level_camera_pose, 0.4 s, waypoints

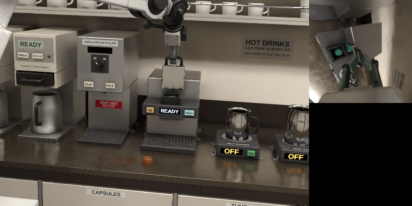R 79 207 1486, 8 79 60, 11 -61 79, 13. Camera 534, 1 24 97, 100 -4 0
R520552622508579560511439579013

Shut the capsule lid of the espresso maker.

R518558607509573567510432573012
